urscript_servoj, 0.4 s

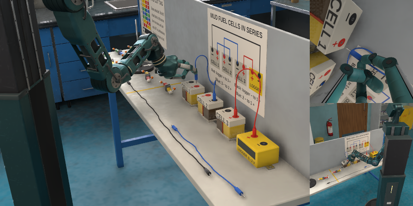R joints -67 18 93 -16 -89 34, 397 453 141, 80 46 -39, 34 20 92, 13, tips 0 28 103, 7 4 149, -7 4 149. Torso joints 697. Base. Camera 603 -1206 743, -20 89 -40, 98 19 -7
servoj([-1.1628, 0.3097, 1.6233, -0.2806, -1.5523, 0.5874])
rq_move(233)
set_thumb([0.000, 0.028, 0.103])
set_index([0.007, 0.004, 0.149])
set_middle([-0.007, 0.004, 0.149])
set_torso([0.697])
set_base([0.000, 0.000, 0.0000])

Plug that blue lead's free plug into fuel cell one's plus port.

servoj([-1.1598, 0.2927, 1.6051, -0.2630, -1.4949, 0.6071])
rq_move(235)
set_index([-0.006, -0.003, 0.140])
set_middle([0.006, -0.003, 0.140])
